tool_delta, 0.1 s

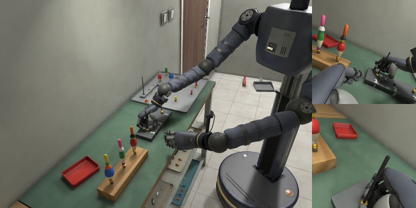R -82 725 891, 1 93 -37, -99 -4 -14, 3, tips 18 33 106, 18 59 108, 6 44 67, -10 42 59, -22 40 54. L 72 644 763, -9 54 84, 100 4 8, 96, tips 15 12 123, 21 -106 124, 4 -106 125, -12 -107 122, -28 -104 102. Base. Camera 755, -3 54 84, 100 5 0

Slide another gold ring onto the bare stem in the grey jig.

R500500500500500500498t500501499i500498500m500500500r500500500l500500500 L500500500 B500500500
